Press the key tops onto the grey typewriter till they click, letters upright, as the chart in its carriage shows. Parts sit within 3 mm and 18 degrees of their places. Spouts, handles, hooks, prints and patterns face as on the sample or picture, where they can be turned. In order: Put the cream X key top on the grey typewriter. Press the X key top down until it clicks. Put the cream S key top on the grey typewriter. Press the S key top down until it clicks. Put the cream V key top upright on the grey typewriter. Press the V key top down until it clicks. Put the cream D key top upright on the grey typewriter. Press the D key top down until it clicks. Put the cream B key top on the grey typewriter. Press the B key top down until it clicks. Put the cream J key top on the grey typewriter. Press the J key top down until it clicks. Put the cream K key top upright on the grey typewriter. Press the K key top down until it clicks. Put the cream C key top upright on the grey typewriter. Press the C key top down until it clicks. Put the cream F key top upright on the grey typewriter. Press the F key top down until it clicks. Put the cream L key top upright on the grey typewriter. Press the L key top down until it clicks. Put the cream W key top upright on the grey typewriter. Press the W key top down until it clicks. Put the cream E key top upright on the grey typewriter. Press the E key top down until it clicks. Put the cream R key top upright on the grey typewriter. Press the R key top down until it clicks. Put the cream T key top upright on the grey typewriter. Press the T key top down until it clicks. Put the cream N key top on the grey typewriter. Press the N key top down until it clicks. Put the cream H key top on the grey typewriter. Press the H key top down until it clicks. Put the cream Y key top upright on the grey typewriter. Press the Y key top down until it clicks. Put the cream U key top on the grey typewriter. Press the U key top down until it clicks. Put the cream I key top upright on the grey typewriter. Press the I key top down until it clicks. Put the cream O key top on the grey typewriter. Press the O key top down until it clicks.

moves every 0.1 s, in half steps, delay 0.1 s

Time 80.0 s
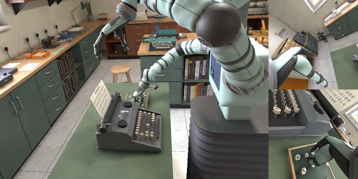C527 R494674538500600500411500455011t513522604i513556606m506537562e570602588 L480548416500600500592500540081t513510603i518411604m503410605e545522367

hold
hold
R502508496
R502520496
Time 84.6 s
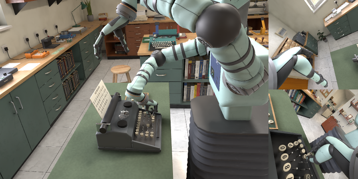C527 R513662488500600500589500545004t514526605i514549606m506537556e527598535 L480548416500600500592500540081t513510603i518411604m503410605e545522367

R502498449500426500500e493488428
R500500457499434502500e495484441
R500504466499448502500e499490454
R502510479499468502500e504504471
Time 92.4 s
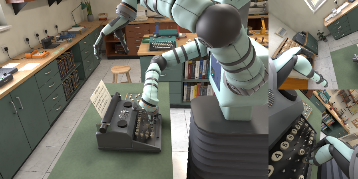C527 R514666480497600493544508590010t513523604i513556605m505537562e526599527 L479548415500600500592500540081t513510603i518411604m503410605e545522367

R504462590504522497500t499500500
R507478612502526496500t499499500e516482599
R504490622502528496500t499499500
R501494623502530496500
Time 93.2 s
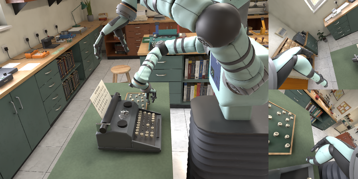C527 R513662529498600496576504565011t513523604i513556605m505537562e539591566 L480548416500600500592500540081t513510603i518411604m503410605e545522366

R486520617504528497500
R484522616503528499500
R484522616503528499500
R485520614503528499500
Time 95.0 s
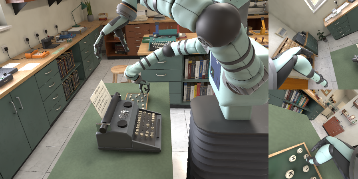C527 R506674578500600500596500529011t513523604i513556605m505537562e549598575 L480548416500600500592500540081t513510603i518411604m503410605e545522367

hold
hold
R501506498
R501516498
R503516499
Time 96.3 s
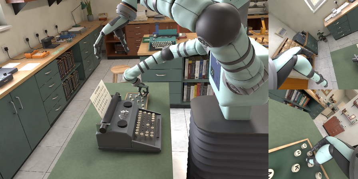C527 R504679577500600500596500529011t513523604i513556605m505537562e546602571 L480548416500600500592500540081t513510603i518411604m503410605e545522367

hold
Rt500503500i500498500
Rt500505500i500496500
hold
Rt500504500i500496500
Rt500504500i501496500
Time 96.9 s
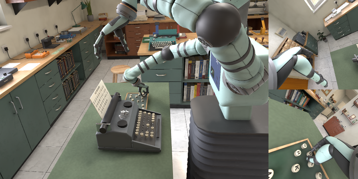C527 R504679577500600500596500529005t513527605i513553605m505537562e547602571 L480548416500600500592500540081t513510603i518411604m503410605e545522367

Rt500502499i500498499
Rt501505498i501496498m500500498
Rm500500497
Rt500506499i500495499
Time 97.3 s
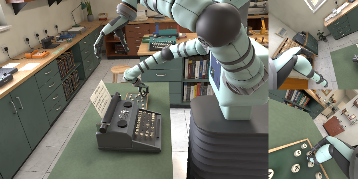C527 R504679577500600500596500529003t513528604i513552605m505537560e547602571 L480548416500600500592500540081t513510603i518411604m503410605e545522367

Rt500505499i500495499m500500497
hold
Ri501495499m500500497
hold
R503494499
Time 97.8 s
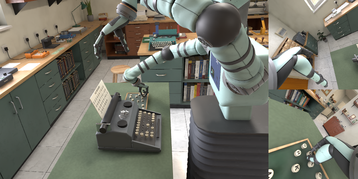C527 R504679577500600500596500529003t513529604i513552605m506537556e547602571 L480548416500600500592500540081t513510603i518411604m503410605e545522367

R503478499
R504460493500506500500
R506452463499530502500
R509454430499554502500
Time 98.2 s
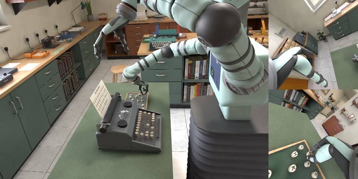C527 R504672573499600500598501520003t513529604i513552605m506537556e547598574 L480548416500600500592500540081t513510603i518411604m503410605e545522367

R511462411496572503500
R512468400495580502500
R512472396495584502500
R514472397495584502500
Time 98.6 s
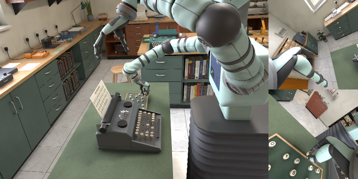C527 R506665552497600500593503463003t513529604i513552605m506537556e549593577 L480548416500600500592500540081t513510603i518411604m503410605e545522367

R514472397493584501500
R514472397492584503500
R509474396492584503500
R508480395490584502500e523500517
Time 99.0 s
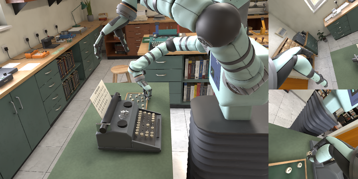C527 R509661533494600499560503420003t513529604i513552605m506537556e554592582 L480548416500600500592500540081t513510603i518411604m503410605e545522367

R504488394490584502500e515500510
R499494395490584502500e502500501
R494498400490578502500
R497500403490574502500
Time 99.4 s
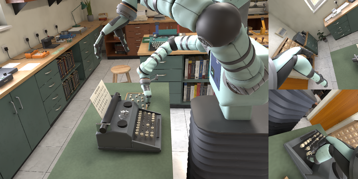C527 R508659508493600498494498400003t513529604i513552605m506537556e555591583 L480548416500600500592500540081t513510603i518411604m503410605e545522367

R499498402489572503500e480540474
R500498401489570503500e493588467
R497498403489572503500e494616447
R494496400489578503500e493626419
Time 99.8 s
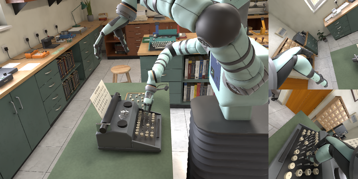C527 R508660490491600497450493414003t513529604i513552605m506537556e553599578 L480548416500600500592500540081t513510603i518411604m503410605e545522367

R493498401489576503500e492620399
R494498413489568503500e495600393
R498504436492552503500e502574411
R500512462494532503500e507546443
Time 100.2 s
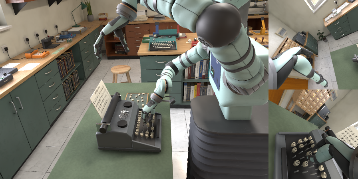C527 R506660469489599495412488454003t513529604i513552605m506537556e551627554 L480548416500600500592500540081t513510603i518411604m503410605e545522367

R500516482496516503500e509526471
R503510495
hold
hold
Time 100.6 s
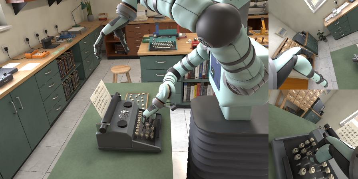C527 R506663467487599494409486461003t513529604i513552605m506537556e552630550 L480548416500600500592500540081t513510603i518411604m503410605e545522367

hold
hold
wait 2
R501498503
hold
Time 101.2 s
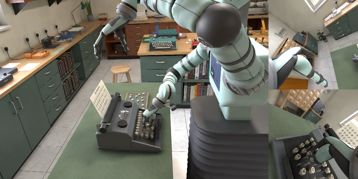C527 R506663467487599494409486461003t513529604i513552605m506537556e552630551 L480548416500600500592500540081t513510603i518411604m503410605e545522367

hold
R503504504500498500500
R503512506500496500500
R502514505
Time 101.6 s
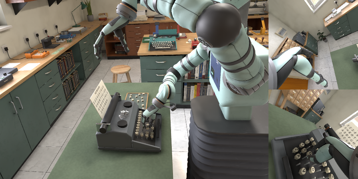C527 R506664467487599494409486460003t513529604i513552605m506537556e553630552 L480548416500600500592500540081t513510603i518411604m503410605e545522367

R501510503
R502504501
hold
hold
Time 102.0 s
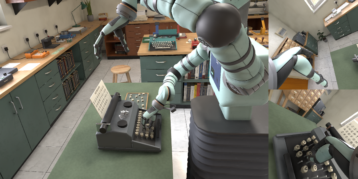C527 R506667468487599494410486459003t513529604i513552605m506537556e553630552 L480548416500600500592500540081t513510603i518411604m503410605e545522367

Rt501503499i500496499
R504498502t500501500i500499500
Rt500499500i500501500
R502498501t500499500i500501500
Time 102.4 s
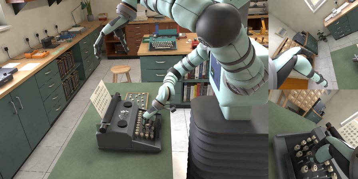C527 R506667468487599494410486459004t513528605i513552606m506537556e553631552 L480548416500600500592500540081t513510603i518411604m503410605e545522367

Rt500498500i500502500
Rt500497500i500503500
Rt500497500
Rt500497500m500499502
